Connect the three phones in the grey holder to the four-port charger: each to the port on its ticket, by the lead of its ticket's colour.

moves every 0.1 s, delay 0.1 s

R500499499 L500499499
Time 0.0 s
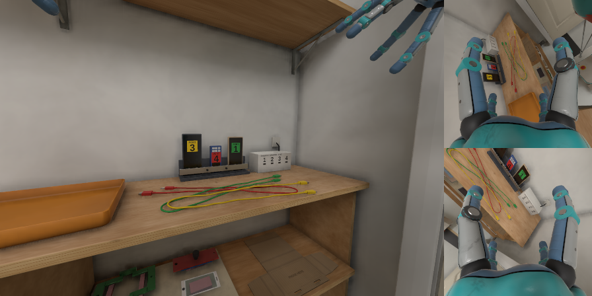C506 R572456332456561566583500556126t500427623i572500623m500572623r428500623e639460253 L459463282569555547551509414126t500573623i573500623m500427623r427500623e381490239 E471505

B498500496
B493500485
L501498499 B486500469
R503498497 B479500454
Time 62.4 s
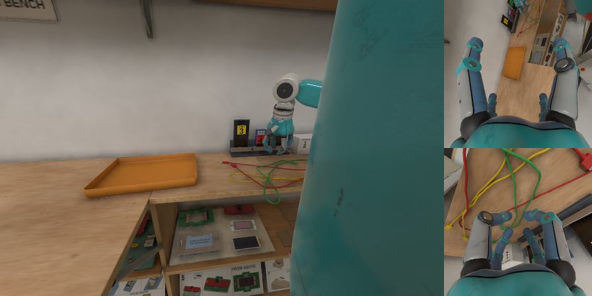C520 R550547380508597523494477597030t500478623i522500623m500522623r478500623e606508328 L439459257539555574585509448126t500573623i573500623m500427623r427500623e392480174 E443520

R513500507496518499500e500485508
R513500507496518499500e500483508
R513500507496518499500e499487507
R513500507496518498500e498488507
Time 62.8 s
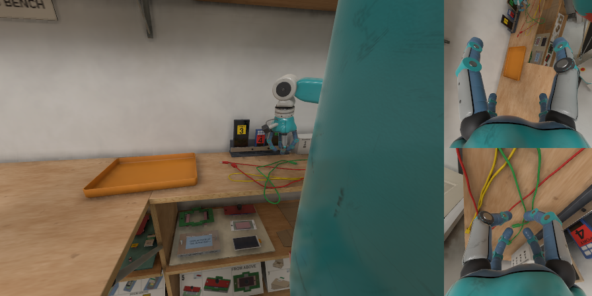C520 R556548383514598514522484596030t500478623i522500623m500522623r478500623e607501332 L439459257539555574585509448126t500573623i573500623m500427623r427500623e391480174 E443520

R513501507497518498500e497486508
R513501508497518497500
R513502507497518497500e495494507
R513502507498518497500e495487509
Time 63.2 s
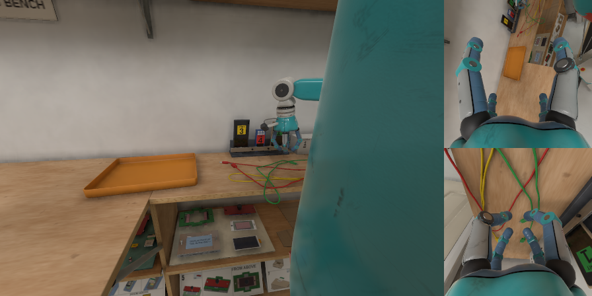C520 R562549386520598504547487587030t500478623i522500623m500522623r478500623e605496335 L439459257539555574585509448126t500573623i573500623m500427623r427500623e391480174 E443520

R512502507498518496500e494489509
R512502507498518495500
R511503507498517495500e492496508
R511504507498517495500e491490510
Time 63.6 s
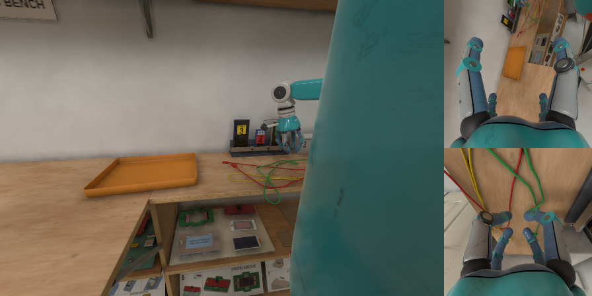C520 R567550389525597494569486571030t500478623i522500623m500522623r478500623e602492339 L439459257539555574585509448126t500573623i573500623m500427623r427500623e392480174 E443520

R510504506499517495500e491493509
R510504506499518494500
R509505506499517493500
R508505506499517493500e488497509
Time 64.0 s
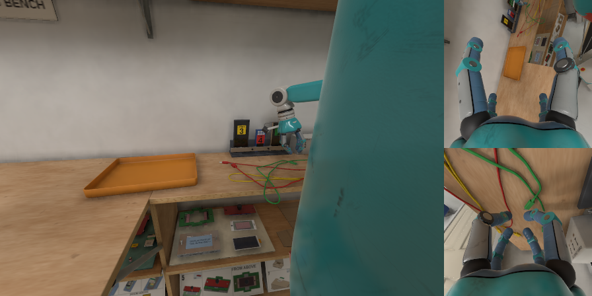C520 R572553392531594484584481551030t500478623i522500623m500522623r478500623e598490343 L439459257539555574585509448126t500573623i573500623m500427623r427500623e392480174 E443520

R507505505500517493500e488497509
R506504504500516493500
R505505503500514493500
R504505503500511494500e490504505
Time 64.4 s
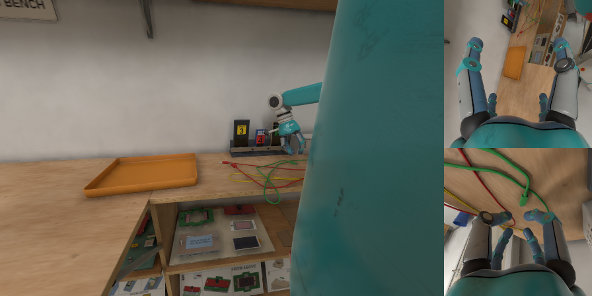C520 R575555394535590474592472528030t500478623i522500623m500522623r478500623e593491347 L439459257539555574585509448126t500573623i573500623m500427623r427500623e392480174 E443520

R504507503500507496500e492502504
R504509503500504498500e492503505
R502507502
hold
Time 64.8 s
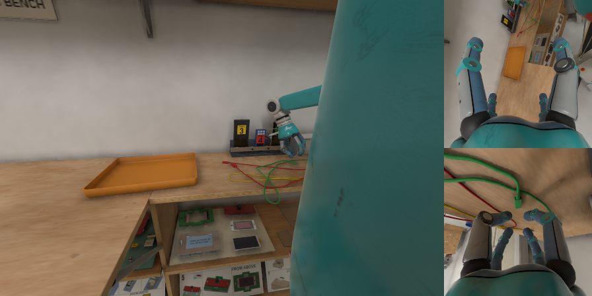C520 R577558395538587470592466517030t500478623i522500623m500522623r478500623e588492349 L439459257539555574585509448126t500573623i573500623m500427623r427500623e392480174 E443520

hold
hold
R501503499
R501508498
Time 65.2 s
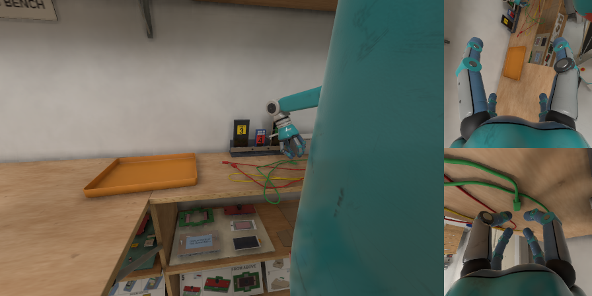C520 R577559396538588470592466517030t500478623i522500623m500522623r478500623e588493349 L439459257539555574585509448126t500573623i573500623m500427623r427500623e392480174 E443520

R501511498500501500500
R501512498
R500510498
R500506499
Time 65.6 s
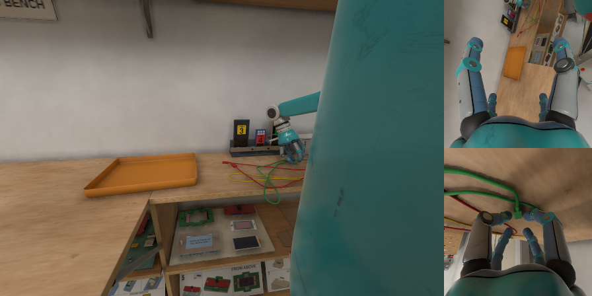C520 R577565395538587469593466516030t500478623i522500623m500522623r478500623e588496349 L439459257539555574585509448126t500573623i573500623m500427623r427500623e392480174 E443520

hold
R501500500
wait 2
R501501500t500503501i497500500m500496500r504500500
R501502500i496500500r505500500
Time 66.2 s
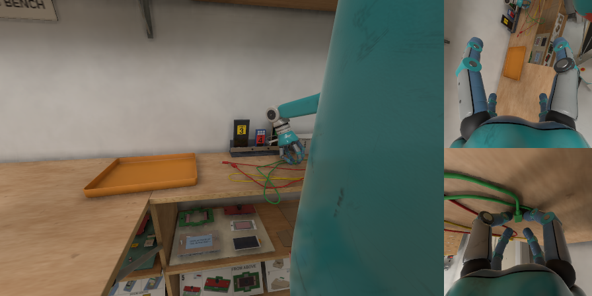C520 R577566395537588469593466516029t500479623i522500623m500522623r478500623e587497349 L439459257539555574585509448126t500573623i573500623m500427623r427500623e392480174 E443520

Rt500504500m500496500
R501502499t500504500i496500500m500495500r505500500
Rt500504500i496500500r505500500
Rt500498501i501500501m500495500
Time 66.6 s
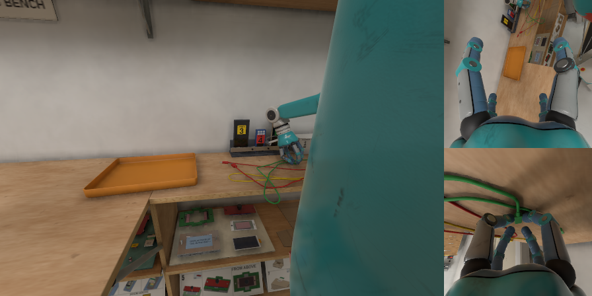C520 R577566395537588470593466516019t500484623i518500623m500517623r484500623e587497349 L439459257539555574585509448126t500573623i573500623m500427623r427500623e392480174 E443520

Rt500507496i488500494m500489494r512500494
Rt500515491i477500486m500478486r522500485
Rt500519488i472500481m500476482r525500481
Rt500512493i482500489m500490493r511500492
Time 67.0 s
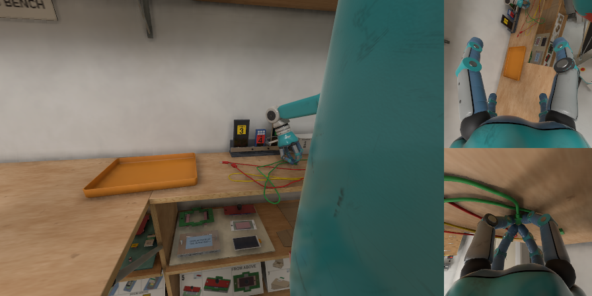C520 R577566395538588470593466516006t500487622i515500622m500506618r494500618e587497349 L439459257539555574585509448126t500573623i573500623m500427623r427500623e392480174 E443520

Ri482500490m500506504r493500504
Rm500510503r491500502
Rm500510503r491500503
Rm500509502r491500502
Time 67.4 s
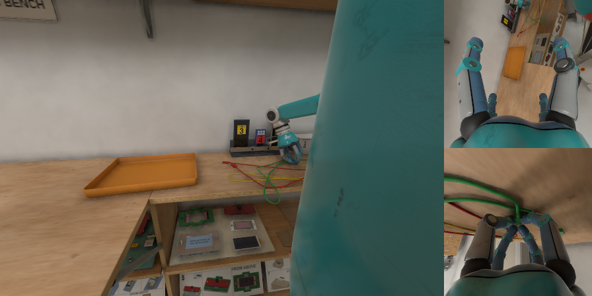C520 R577566395538587469593466516011t500487621i515500621m500511620r489500620e587497349 L439459257539555574585509448126t500573623i573500623m500427623r427500623e392480174 E443520

Rm500510502r490500502
Rm500510502r490500502
Rm500510502r490500502
Rm500510501r490500501
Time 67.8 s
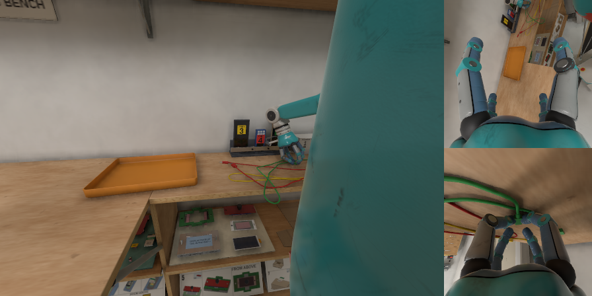C520 R577567395538587469593466516021t500487621i515500621m500522622r478500622e587497349 L439459257539555574585509448126t500573623i573500623m500427623r427500623e392480174 E443520

hold
hold
hold
hold
Rm500510500r490500500
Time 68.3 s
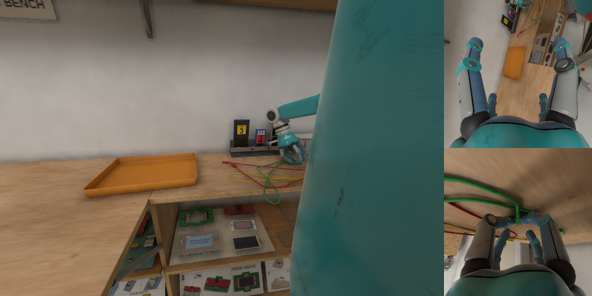C520 R577567395538587469593466516030t500487621i515500621m500530623r470500623e587497349 L439459257539555574585509448126t500573623i573500623m500427623r427500623e392480174 E443520

Rm500511500r489500500
hold
hold
hold
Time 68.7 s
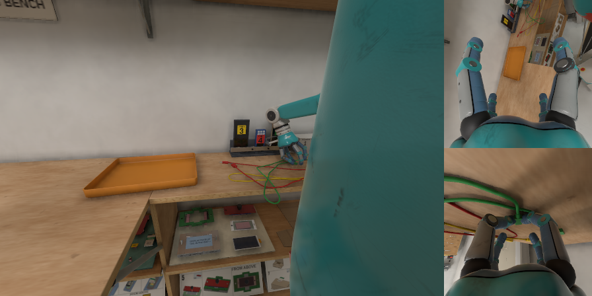C520 R577567395538587469593466516039t500487621i515500621m500540623r460500623e587497349 L439459257539555574585509448126t500573623i573500623m500427623r427500623e392480174 E443520

hold
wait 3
R501487499t500509495i485500492
R500475498501500500500
R500472498507502500500
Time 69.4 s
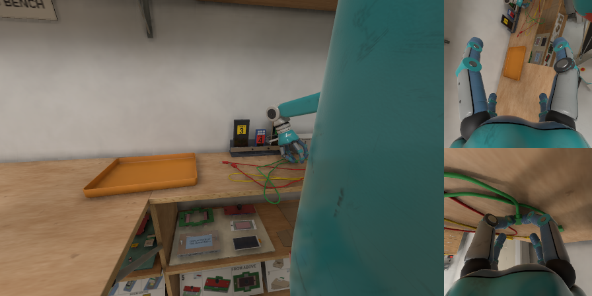C520 R577563395538588470593466516041t500487621i515500621m500541623r459500623e588496349 L439459257539555574585509448126t500573623i573500623m500427623r427500623e392480173 E443520

R500475499513504500500
R499477500516506501500
R498477501516506502500
R498476502516506502500
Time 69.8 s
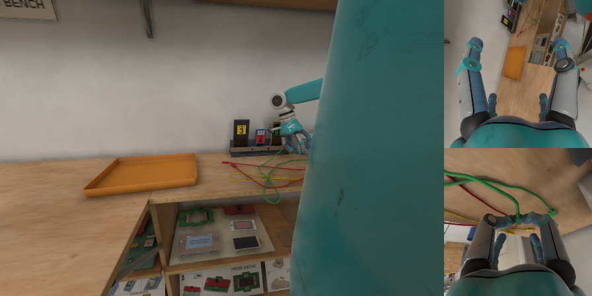C520 R577553395535592485593465503041t500486621i515500621m500541623r459500623e596485345 L439459257539555574585509448126t500573623i573500623m500427623r427500623e391480174 E443520

R498476503517507503500
R498478504517507504500
R498478505516506504500
R498477506516506504500
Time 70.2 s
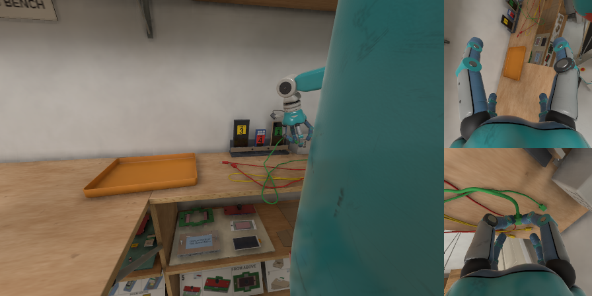C520 R575543397530595506594471485041t500486621i515500621m500541623r459500623e604479339 L439459257539555574585509448126t500573623i573500623m500427623r427500623e391480174 E443520

R498478506516507505500
R498479507516507506500e512515486
R498480508516506506500e510519487
R498481509516506506500e508515489
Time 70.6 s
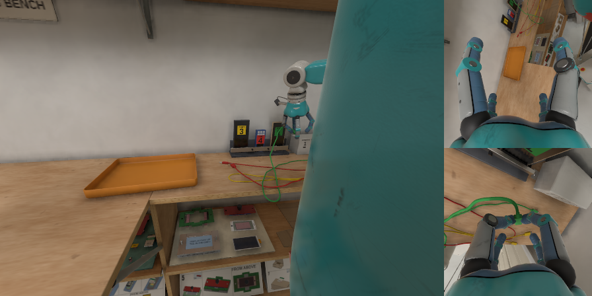C520 R574534401524593527594485470041t500486621i515500621m500541623r459500623e610483333 L439460257539555574585509448126t500573623i573500623m500427623r427500623e392481174 E443520

R497482509516506507500e506517490
R497483510515506508500e503524491
R498484511515505508500e500528492
R498486512515505509500e496533493
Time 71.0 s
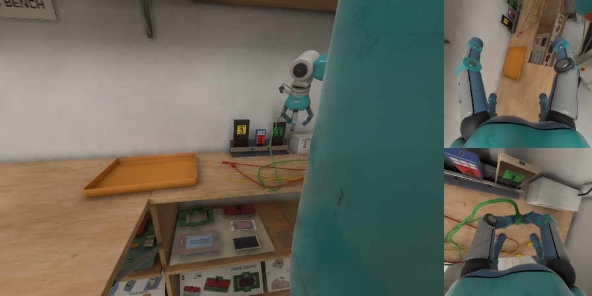C520 R572526406517587547591504460041t500486621i515500621m500541623r459500623e612491329 L439459257539555574585509448126t500573623i573500623m500427623r427500623e391480174 E443520

R497487512515505510500e491539494
R497489512514505510500e487541494
R498490513514505510500e482541495
R498492514514504510500e479541495
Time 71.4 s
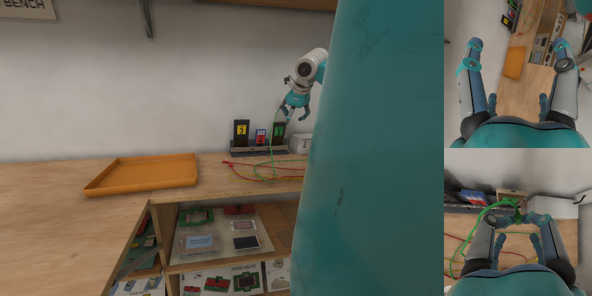C520 R571521412509576564586527456041t500486621i515500621m500541623r459500623e609507326 L439459257539555574585509448126t500573623i573500623m500427623r427500623e391480174 E443520

R498494515514504511500e475541495
R498497515514503512500e473537495
R498498515513503511500e473533494
R498500514511502510500e473527496
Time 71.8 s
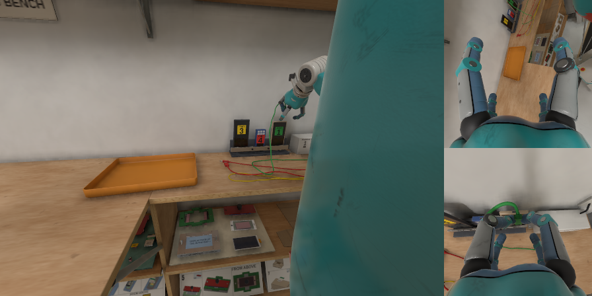C520 R569518419500562578577550460041t500486621i515500621m500541623r459500623e598524324 L439459257539555574585509448126t500573623i573500623m500427623r427500623e392480174 E443520

R498502514508501508500e474522499
R498504516505501504500
R498505517
R499503510
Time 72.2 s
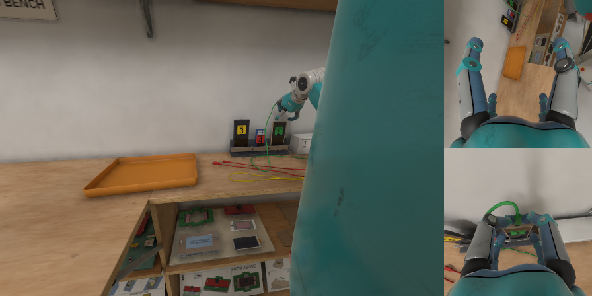C520 R568520426496553584571561464041t500486621i515500621m500541623r459500623e588533324 L439459257539555574585509448126t500573623i573500623m500427623r427500623e392480174 E443520

hold
R500499499
hold
hold
R500502498500499501500
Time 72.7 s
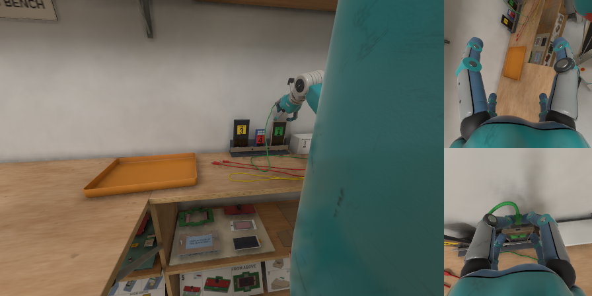C520 R568520428496553585571561465041t500486621i515500621m500541623r459500623e586533325 L439459257539555574585509448126t500573623i573500623m500427623r427500623e391480174 E443520

R500506497
R500508497499499501500
R500508498
R501506499
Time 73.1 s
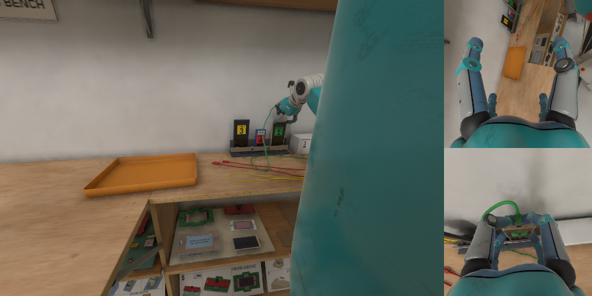C520 R567523427494554584570562465041t500486621i515500621m500541623r459500623e586534324 L439459257539555574585509448126t500573623i573500623m500427623r427500623e391480174 E443520

R501504500
R500503500
R500503499
R500502499
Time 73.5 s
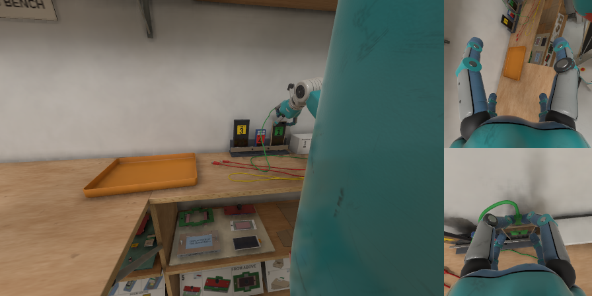C520 R567526427494554584570562465041t500486621i515500621m500541623r459500623e586535323 L439459257539555574585509448126t500573623i573500623m500427623r427500623e391480174 E443520

R501503500
R501505500
R500507500
R500508500
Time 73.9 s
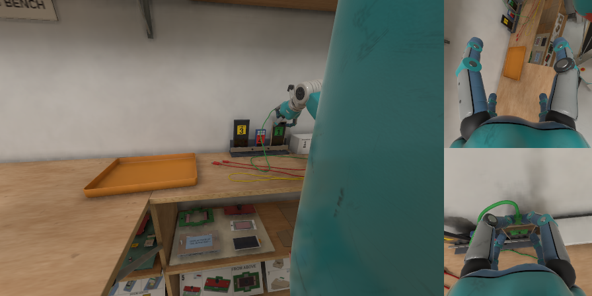C520 R567527427494553584570562466041t500486621i515500621m500541623r459500623e586536322 L439459257539555574585509448126t500573623i573500623m500427623r427500623e392480174 E443520

R501509500
R501509501
R501508501
R500506501
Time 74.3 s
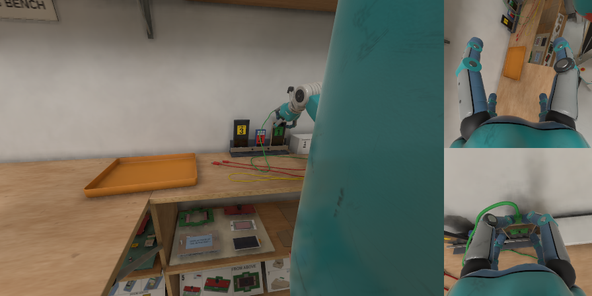C520 R567528427494553585571562466041t500486621i515500621m500541623r459500623e585537321 L439459257539555574585509448126t500573623i573500623m500427623r427500623e392480174 E443520

hold
hold
R501502501
R501499501
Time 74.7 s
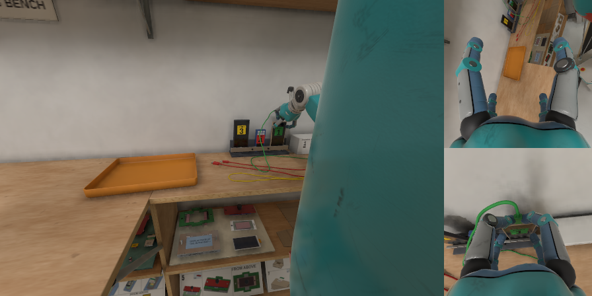C520 R567528427494553585571562466041t500486621i515500621m500541623r459500623e585537321 L439459257539555574585509448126t500573623i573500623m500427623r427500623e392480174 E443520

R500498501
R500497500
hold
hold
